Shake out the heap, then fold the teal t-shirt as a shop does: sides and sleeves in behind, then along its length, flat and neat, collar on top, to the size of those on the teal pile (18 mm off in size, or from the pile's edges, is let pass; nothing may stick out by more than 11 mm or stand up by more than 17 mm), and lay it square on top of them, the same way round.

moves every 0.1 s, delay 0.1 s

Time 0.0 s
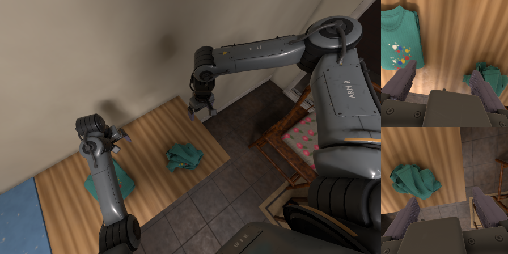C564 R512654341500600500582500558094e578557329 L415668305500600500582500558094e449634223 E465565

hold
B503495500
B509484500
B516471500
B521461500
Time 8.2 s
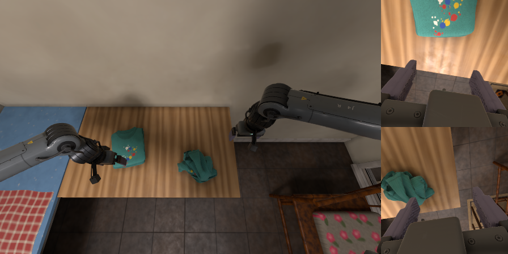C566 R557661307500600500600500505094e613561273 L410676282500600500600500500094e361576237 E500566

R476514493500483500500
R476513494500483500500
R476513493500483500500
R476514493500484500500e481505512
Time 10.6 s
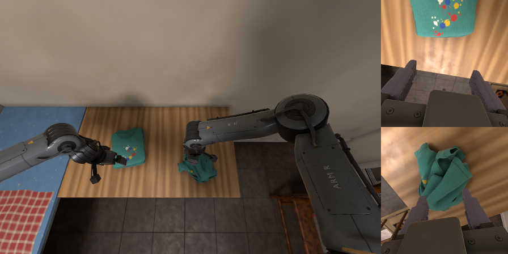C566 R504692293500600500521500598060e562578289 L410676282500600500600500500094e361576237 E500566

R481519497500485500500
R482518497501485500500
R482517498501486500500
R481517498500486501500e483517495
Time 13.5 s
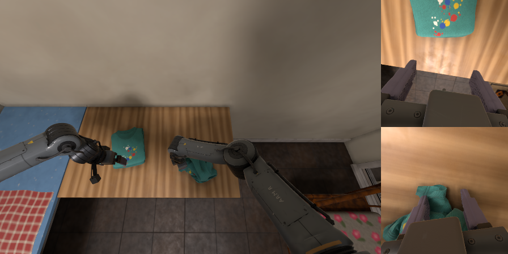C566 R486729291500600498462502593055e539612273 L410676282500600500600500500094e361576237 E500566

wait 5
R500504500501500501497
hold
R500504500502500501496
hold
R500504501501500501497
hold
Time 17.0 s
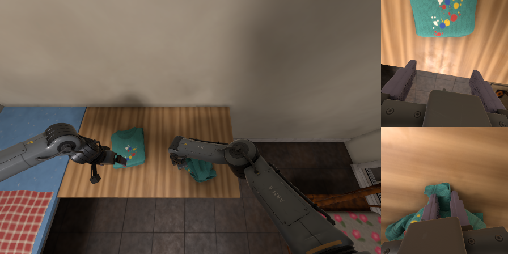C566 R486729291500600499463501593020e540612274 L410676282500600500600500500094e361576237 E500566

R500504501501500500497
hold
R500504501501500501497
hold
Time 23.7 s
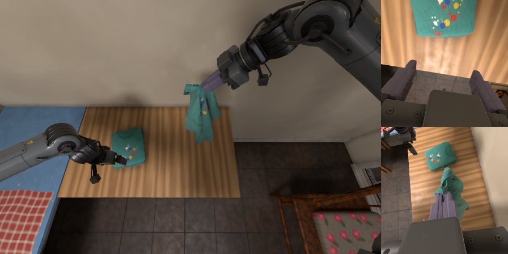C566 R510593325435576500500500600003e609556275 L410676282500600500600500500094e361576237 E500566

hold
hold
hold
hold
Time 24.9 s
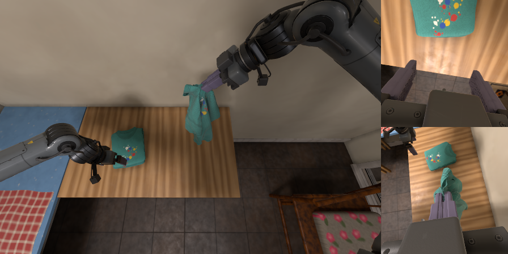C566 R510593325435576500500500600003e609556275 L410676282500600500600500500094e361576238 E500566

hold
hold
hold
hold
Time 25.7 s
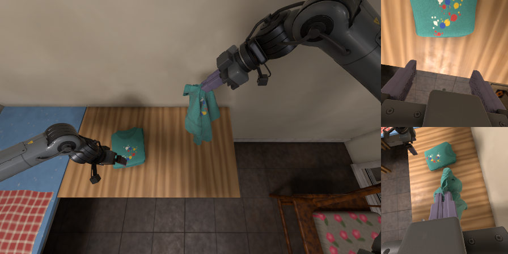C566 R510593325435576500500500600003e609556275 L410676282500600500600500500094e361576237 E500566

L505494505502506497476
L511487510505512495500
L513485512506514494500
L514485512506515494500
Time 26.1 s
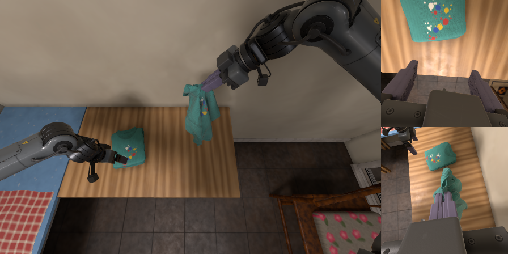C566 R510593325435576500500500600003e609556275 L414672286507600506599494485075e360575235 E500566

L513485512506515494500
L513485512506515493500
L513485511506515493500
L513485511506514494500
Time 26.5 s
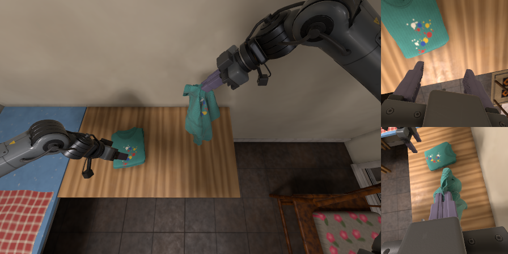C566 R510593325435576500500500600003e609556275 L420665291518598512591487462070e359573233 E500566

L513485511506514494500
L513485511506514494500
L513485511506514494500
L513485510506515494500
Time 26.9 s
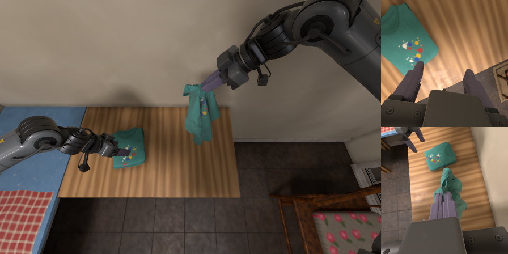C566 R510593325435576500500500600003e609556275 L426658296530594516579484441070e358572231 E500566

L513485510506515493500
L513484510506514493500
L513484510506514494500
L513485510506515494500
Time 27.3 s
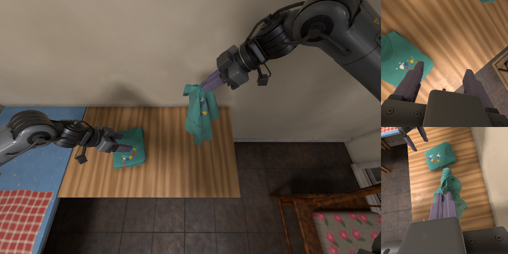C566 R510593325435576500500500600003e609556275 L432651300543589516562484423070e358572232 E500566

L514485510506515494500
L513484510506514494500
L513484510506514494500
L513485510506514494500
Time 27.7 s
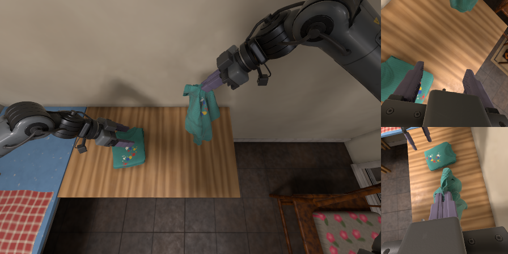C566 R510593325435576500500500600003e609556275 L438644305554583513542487410070e359571235 E500566

L513485510506515494500
L512484509506515494500
L513484509506514493500
L513485509506514493500e505495513
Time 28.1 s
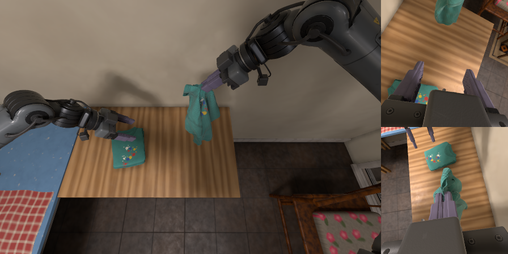C566 R510593325435576500500500600003e609556275 L444637309564576507519493402070e361571240 E500566

L512485509506514494500
L511485508506513495500
L507491505503508497500
L502497502501503499500
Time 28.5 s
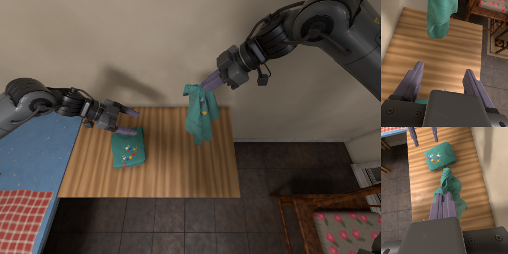C566 R510593325435576500500500600003e609556275 L448631312570571500501500400070e364569245 E500566

hold
hold
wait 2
L516499506500500493478
L533498512500500487500
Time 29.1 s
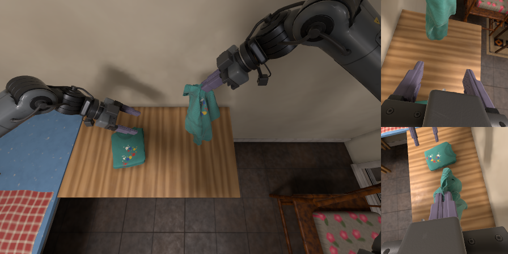C566 R510593325435576500500500600003e609556275 L449631313571570500500500400070e365570246 E500566

L538498514500500485500
L536497515500499485500
L536497515500499485500
L537497515500500485500
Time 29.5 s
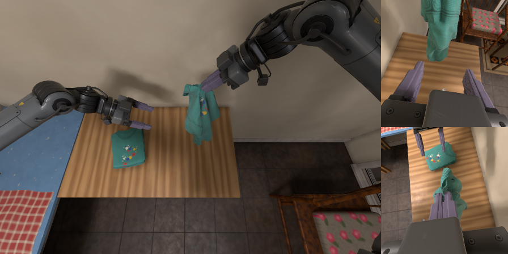C566 R510593325435576500500500600003e609556275 L465630319585552500500499400056e370578253 E500566

L536497514500500485500
L536498514500499485500
L536497515500499485500e519522514
L533497514500500486500e520522513
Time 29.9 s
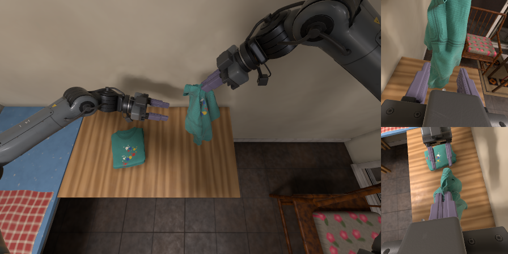C566 R510593325435576500500500600003e609556275 L482629325595531500500499400048e378588260 E500566

L519498508501500491500e512514507
L506500502
L499500501500499500500
hold
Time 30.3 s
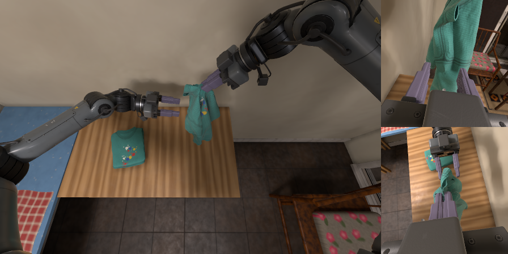C566 R510593325435576500500500600003e609556275 L489628329598521500500500400048e381591262 E500566

hold
hold
hold
hold
L507500500
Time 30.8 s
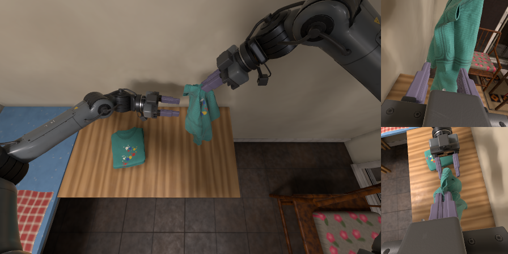C566 R510593325435576500500500600003e609556275 L489628329598521500501500400048e381591262 E500566

L515500500
L518500500
L518500501
L517500501
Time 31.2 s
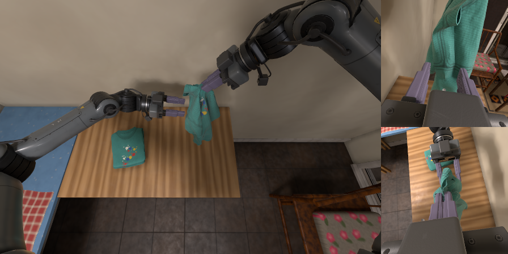C566 R510593325435576500500500600003e609556275 L496628329598521500500500400048e384593264 E500566

L517500501
L516500501
L516499501
L510500501
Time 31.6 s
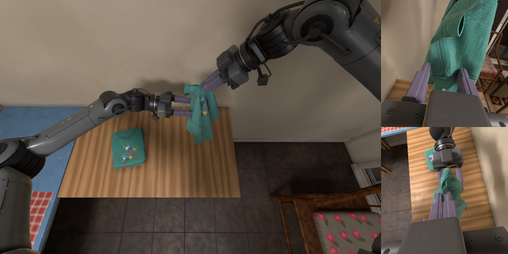C566 R510593325435576500500500600003e609556275 L503628329598521500500500400048e389594267 E500566

L503500500
hold
hold
hold
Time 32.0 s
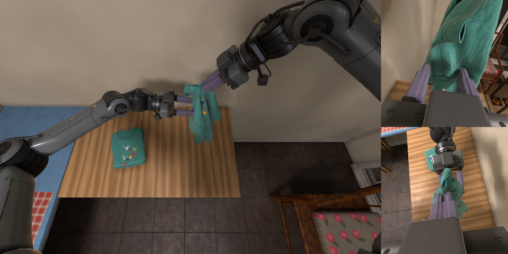C566 R510593325435576500500500600003e609556275 L504628329598521500500500400048e389594268 E500566

hold
hold
hold
hold
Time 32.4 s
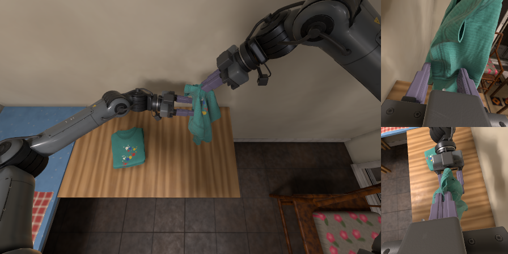C566 R510593325435576500500500600003e609556275 L504628329598521500500500400048e389594268 E500566

hold
hold
hold
hold
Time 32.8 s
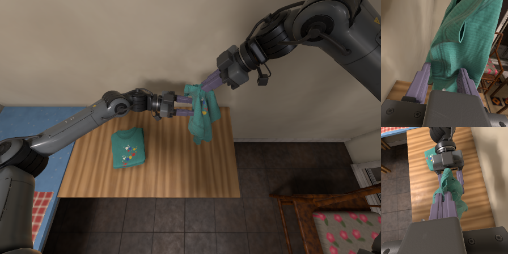C566 R510593325435576500500500600003e609556275 L504628329598521500500500400048e389594268 E500566

hold
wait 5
L500500500500500500460
L501500500500500500490
L503500500500500500490
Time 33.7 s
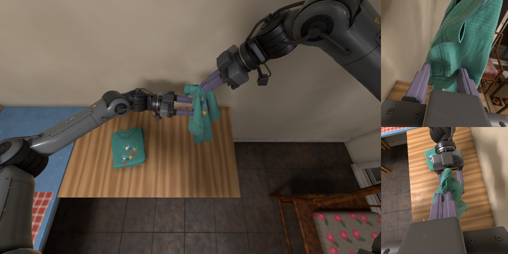C566 R510593325435576500500500600003e609556275 L504628329598521500500500400048e389594268 E500566

L504500500500500500490
L504500500
L503500500500500500490
L503500500500500500490
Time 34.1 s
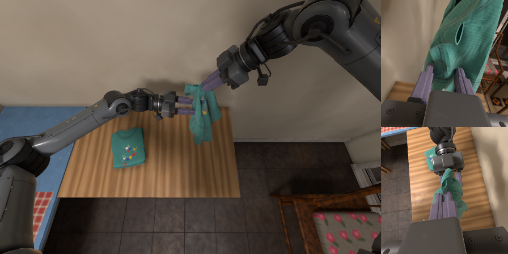C566 R510593325435576500500500600003e609556275 L506628329598521500500500400034e390595268 E500566

L502500500500500500490
L501500500500500500490
L500500500500500500491
L500500500500500500491
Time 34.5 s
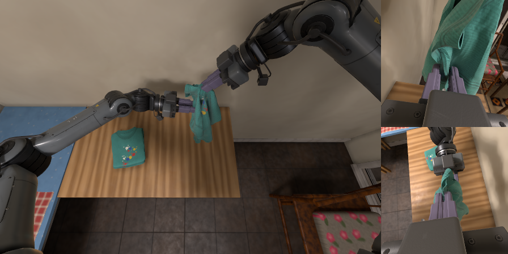C566 R510593325435576500500500600003e609556275 L506628329598521500500500400011e390595268 E500566

L500500500500500500495
hold
hold
hold
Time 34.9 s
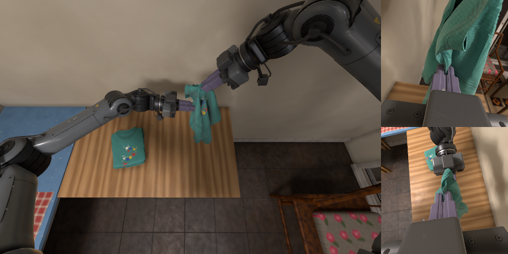C566 R510593325435576500500500600003e609556275 L506628329598521500500500400004e390595268 E500566

hold
L500500500500500500490
hold
hold
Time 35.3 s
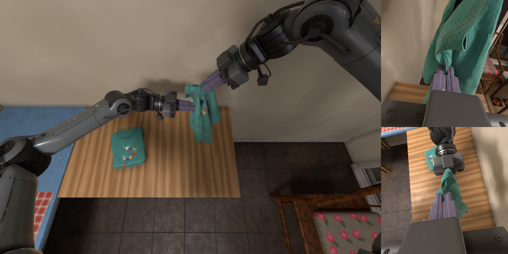C566 R510593325435576500500500600003e609556275 L506628329598521500501500400004e390595268 E500566

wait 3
R501500500500501499500 L493496499500500504500
L485491499500500509500
R500499500500500498500 L481489499500500511500
L483490498500501511500e490475500
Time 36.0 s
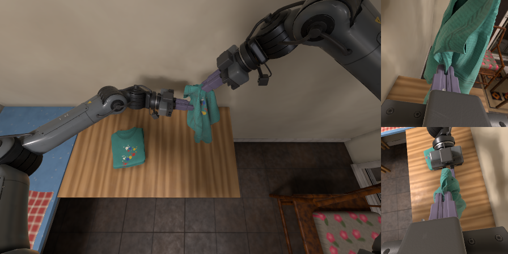C566 R511593325437578500500500600003e608555276 L501625329595531501501500400004e386589268 E500566

R501500500500500498500 L483490498500501510500e491475500
R501500500500500498500 L483490499500500510500
R501499500500500498500 L482491499500500511500
R501500500500500498500e499491499 L483490499500500511500
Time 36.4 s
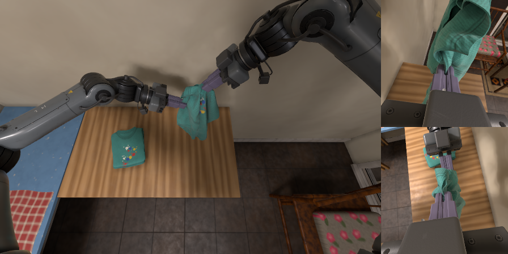C566 R511592325439579500500500600003e607554276 L493621328589546501501500400004e383578267 E500566

R501500500500500498500e498489499 L483489498500500510500
R501499500500501498500e499492499 L483489498500501510500
R501499500500501498500e497493500 L483485498500501511500
R502500500500500497500e498494500 L485481498500500511500
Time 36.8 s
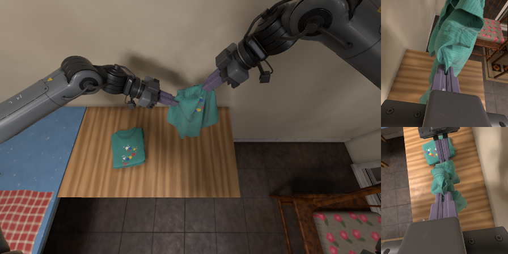C566 R512592325442581500501500600003e607550276 L486615327580560500500500400004e381569267 E500566

R503500500500500497500e498494500 L485479498500500511500
R503500500500500497500e498491499 L485478498500500512500
R503500500500500497500e499490498 L486478498500500512500
R503500500500500497500e499490498 L486478498499501511500
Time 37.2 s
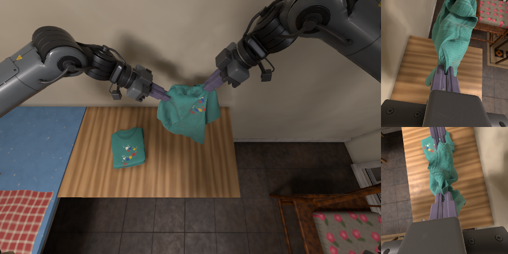C566 R513592325445584501500499600003e606547275 L479605326568573501501501400004e382558267 E500566

R502500500 L485478498499501511500
R502500500500500498500 L485478498500500511500
R502500500500500497500 L485478498500500511500
R502500500500500497500e496490499 L486479498500500511500e510471499
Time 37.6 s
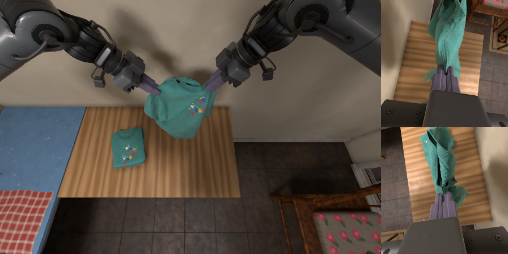C566 R514592325448586500500499600003e605544275 L472596325555583500500500400004e386547268 E500566

R502500500 L491487499500500507500e507478498
Le503491499
L499500500
hold
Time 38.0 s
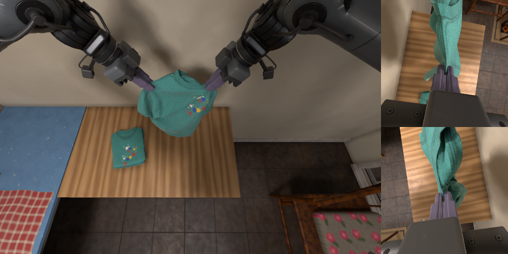C566 R514592325449586500500499600003e604542275 L470592325550587500500500400004e387541267 E500566

hold
hold
hold
R500506500499501505500 L504497500500500498500
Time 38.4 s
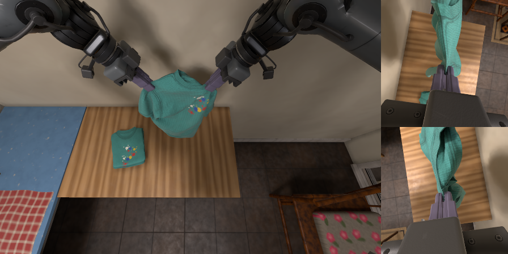C566 R514592325449586500500500600003e604542275 L470592325550587500500500400004e387541267 E500566

R499512500499501511500 L508493500500500496500
R498515500500500513500 L509492500500500495500
R497514501500500514500 L509492501500500495500
R497514500500500514500 L510492501500500495500
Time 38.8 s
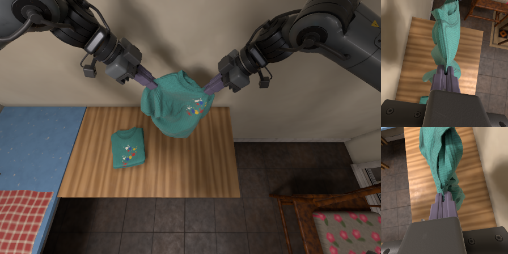C566 R513598325434576500500500600003e612553272 L474589325555583500500500400004e387542268 E500566

R498513500500500514500 L510491500500500495500
R498513500500500514500 L510491500500500495500
R497513500500500515500 L510491500500500495500
R494514500500500514500 L510493500500500495500
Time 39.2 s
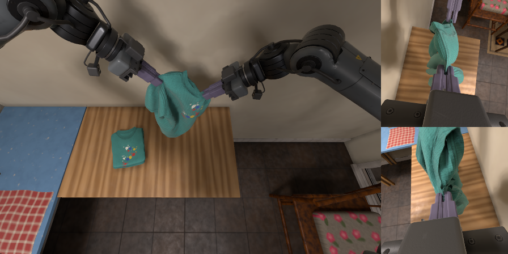C566 R511604325420560500500501600003e619565268 L478585325561579500501500400004e387544268 E500566

R490514500500500513500 L511494500500501496500
R488514500500500513500 L511493500500500496500
R488514500500500513500 L511494500500500496500
R489513500500501513500 L511494500500500496500
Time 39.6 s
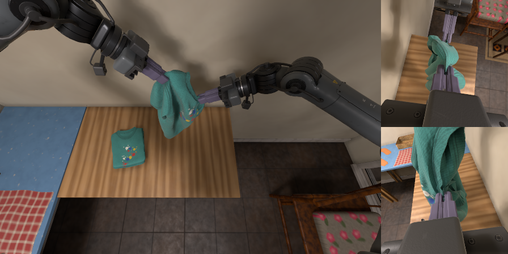C566 R506610325409542499499501600003e620577266 L483583325565576500500500400004e388545269 E500566

R489513501500501513500 L512493500500500495500
R489514500500500513500 L511493500500500495500
R490513500500500512500e496520498 L510493500500500496500
R494509500500500507500 L507495500
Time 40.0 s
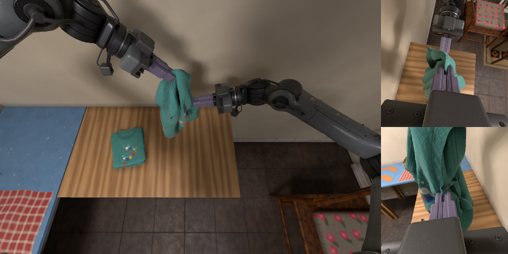C566 R501615325403523500500500600003e619587265 L488580325570572500500500400004e389546270 E500566

hold
hold
hold
hold
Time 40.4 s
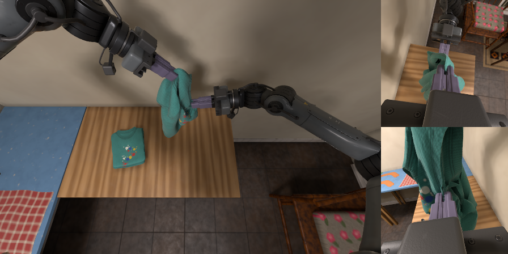C566 R501615325402521499499500600003e619588265 L489580325570571500500500400004e389546270 E500566

R501502500500500499540
R501502500500500499540
R500503500499501499540
R500503500499500499540
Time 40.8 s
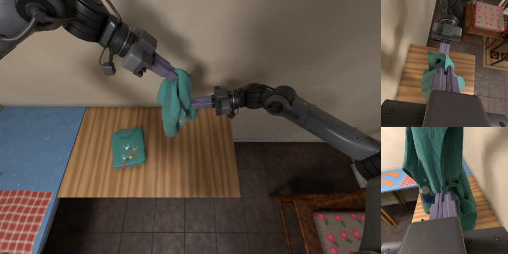C566 R501616325402520500500500600008e619588264 L489580325570571500500500400004e389546270 E500566

R500502500500500499540 L499499500500500499500
R500499500500500499528
R500499500500500499500
hold
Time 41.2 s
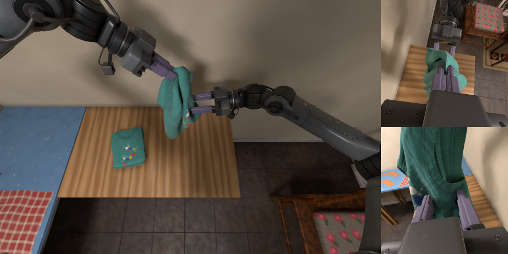C566 R501616325402522500500501600043e619588265 L489579325571571500500500400004e388547270 E500566

R500500500
hold
hold
hold
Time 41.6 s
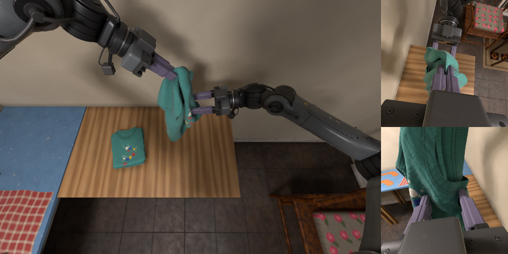C566 R501616325402522500500500600050e619588265 L489579325571571500500500400004e389547270 E500566

hold
hold
R506500500
R516500500
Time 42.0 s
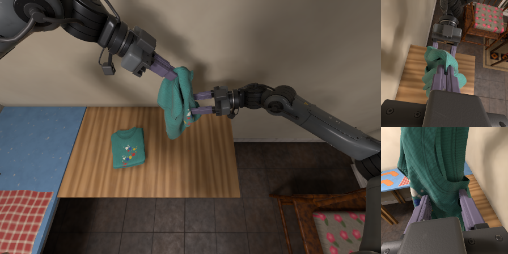C566 R502616325402522500500500600050e619588264 L489579325571571500500500400004e389547270 E500566

R524500500
R526500500
R526500500
R526500500
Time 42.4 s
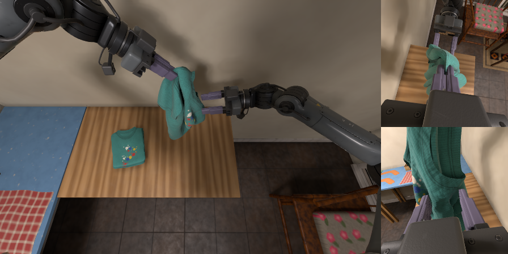C566 R513616325402522500500500600050e625586259 L489579325571571500500500400004e389547270 E500566

R525505500
R523514500
R522521500
R522523500
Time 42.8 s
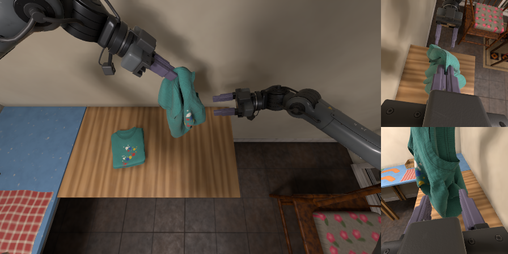C566 R524621325402522500500500600050e628586255 L489579325571571500500500400004e389547270 E500566

R522522500
R522522500
R517517500
R508508500
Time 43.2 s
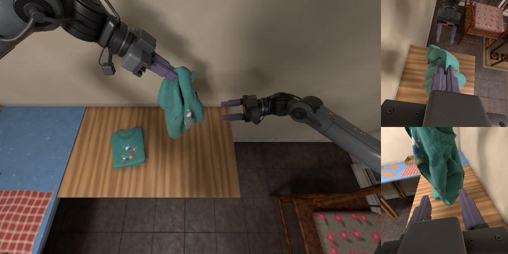C566 R533631325402522500500500600050e629587253 L489579325571571500500500400004e388547270 E500566

R501502500
hold
hold
hold
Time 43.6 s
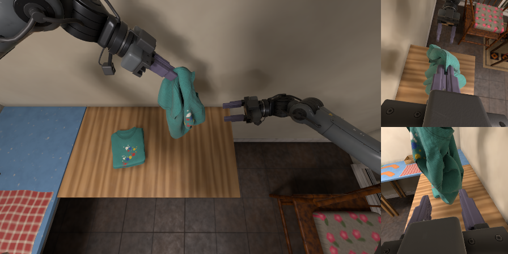C566 R534631325402522500500500600050e629587253 L489579325571571500500500400004e389547270 E500566

hold
hold
hold
hold
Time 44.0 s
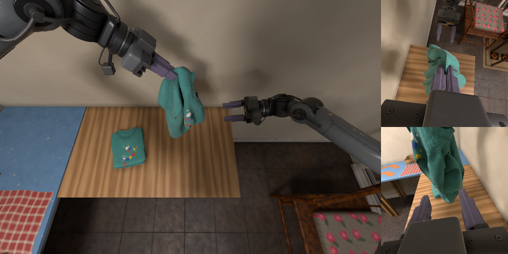C566 R533631325402522500500500600050e629587253 L489579325571571500500500400004e389547270 E500566

hold
hold
hold
hold
hold
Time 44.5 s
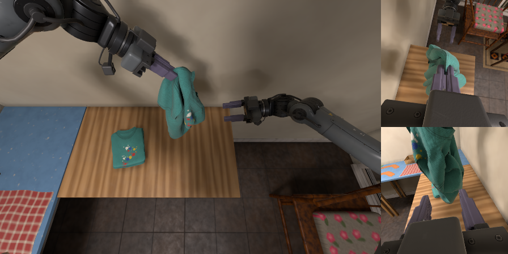C566 R533631325402522500500500600050e629587253 L489579325571571500500500400004e389547270 E500566

hold
hold
hold
hold
